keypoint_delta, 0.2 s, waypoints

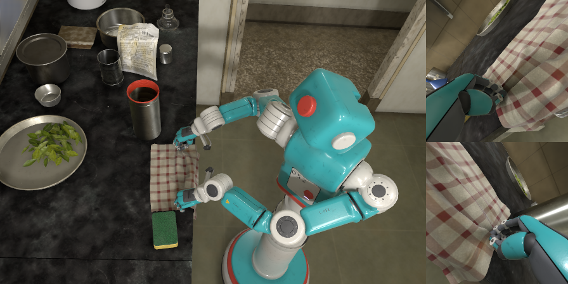R -29 996 708, -5 100 0, -100 -5 -4, 0, tips 11 32 77, 13 39 82, 3 39 81, -8 38 81, -19 39 72. L -16 995 515, -7 99 15, 99 6 9, 0, tips 10 -35 78, 15 -34 81, 2 -37 81, -8 -33 80, -19 -34 72. Camera 1004, 5 80 59, 100 -7 0

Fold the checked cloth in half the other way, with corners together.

R498503500502499500502499500t501510495i500489496m500496499r500499500l500500500 L500502500504499500495499500t503488493i498508496m501505498r500499501l500500500
